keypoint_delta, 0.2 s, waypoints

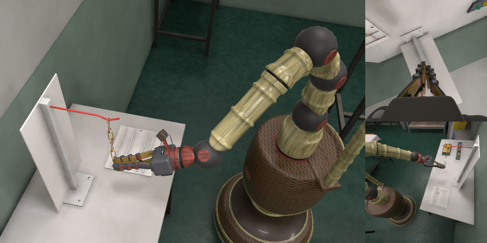R -136 915 586, -92 38 8, -22 -36 -91, 0. Base. Camera 1138, 5 76 64, 100 -6 0

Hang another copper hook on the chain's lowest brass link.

R500500501503505513496494486 B500500500
